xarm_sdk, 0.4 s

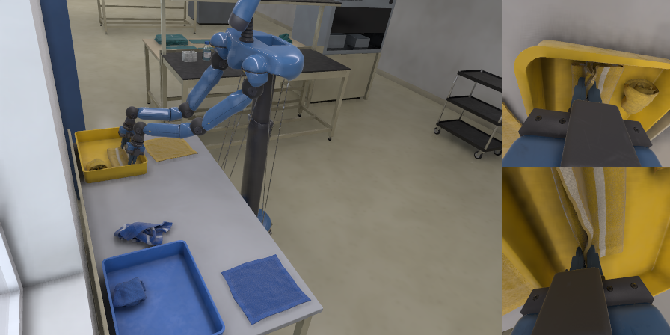R 661 -249 869, 28 0 -96, 96 0 28, 10. L 661 -47 868, 29 1 -96, 96 0 29, 8. Base. Camera 953 1785 2045, -43 -73 -54, -89 44 11
right.set_servo_cartesian([661.1, -249.1, 869.0, 164.0, 0.0, 89.9])
right.set_gripper_position(88)
left.set_servo_cartesian([660.9, -47.3, 868.2, 163.4, -0.3, 90.3])
left.set_gripper_position(72)
base.move(0.0, 0.0, 0.0)

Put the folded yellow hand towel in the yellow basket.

right.set_servo_cartesian([652.3, -248.4, 856.5, 167.1, 0.1, 89.9])
right.set_gripper_position(63)
left.set_servo_cartesian([652.4, -47.8, 856.6, 166.8, -0.2, 90.3])
left.set_gripper_position(55)
